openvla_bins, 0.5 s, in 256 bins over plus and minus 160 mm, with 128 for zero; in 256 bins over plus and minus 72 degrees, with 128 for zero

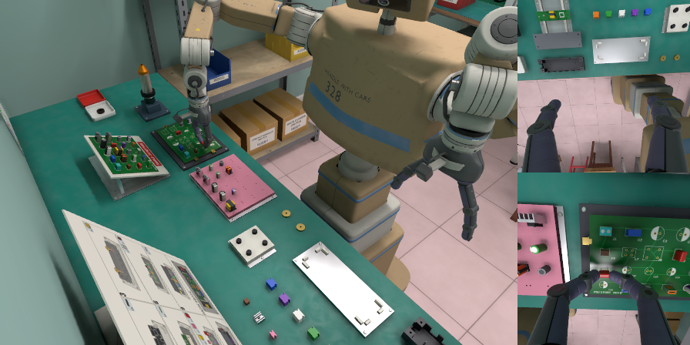R -179 -99 1196, 0 73 68, -60 -55 59, 12, tips 0 -14 146, 0 15 146. L 308 61 663, 0 73 68, -59 -55 59, 126, tips 0 75 146, 0 -74 147. Base. Camera 787, 0 -73 -68

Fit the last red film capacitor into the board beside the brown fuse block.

128 132 132 128 128 128 0 128 128 128 128 128 128 128 128 128 128 128 128 255 128 128 128 128 128 128 128 128 128
